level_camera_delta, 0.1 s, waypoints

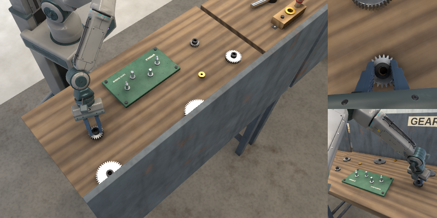R -259 1097 572, 17 87 -47, -95 1 -33, 27. Camera 1132, 0 85 52, 100 0 0

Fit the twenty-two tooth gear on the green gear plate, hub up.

R500476501500500500473
